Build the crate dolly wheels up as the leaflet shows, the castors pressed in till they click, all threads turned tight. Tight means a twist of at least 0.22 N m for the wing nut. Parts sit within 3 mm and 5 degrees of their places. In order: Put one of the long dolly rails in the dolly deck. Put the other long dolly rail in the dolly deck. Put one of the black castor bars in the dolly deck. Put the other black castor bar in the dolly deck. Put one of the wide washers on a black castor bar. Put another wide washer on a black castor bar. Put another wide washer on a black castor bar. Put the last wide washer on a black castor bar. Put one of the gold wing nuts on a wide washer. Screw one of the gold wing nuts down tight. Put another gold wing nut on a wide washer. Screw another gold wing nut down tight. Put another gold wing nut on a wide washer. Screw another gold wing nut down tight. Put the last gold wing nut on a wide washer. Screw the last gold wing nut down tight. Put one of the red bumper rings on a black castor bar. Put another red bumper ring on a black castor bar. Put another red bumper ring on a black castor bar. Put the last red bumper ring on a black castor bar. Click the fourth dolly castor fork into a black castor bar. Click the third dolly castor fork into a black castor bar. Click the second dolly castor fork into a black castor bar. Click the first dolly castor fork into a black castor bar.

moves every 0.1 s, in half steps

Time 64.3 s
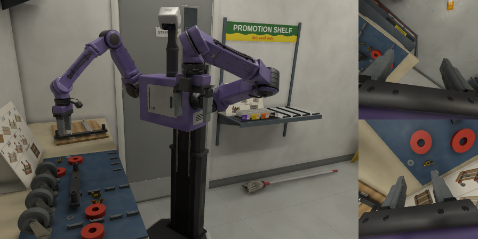C515 R364596531496600500500500400051e411488579 L510549434500600500580500440094e577525474

R537500406500414500500
R540500406499414498500
R543500406497414500500
R546500404497414500500
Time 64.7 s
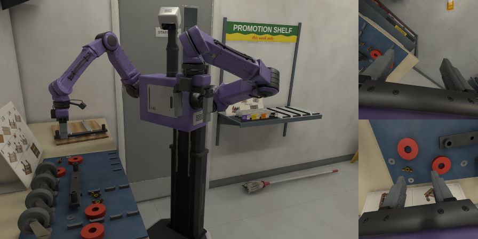C515 R370596516497600499546500411051e407492575 L510549434500600500580500440094e577525474

R549500404498414501500
R552498402498414501500
R556500401498412501500
R559500398497414500500
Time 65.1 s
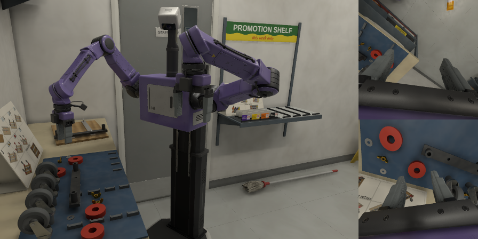C515 R377596503497600497578500437051e404496569 L510549434500600500580500440094e577525474

R564504394497414500500
R566514390497414500500
R569526391497414500500
R567548395497418500500
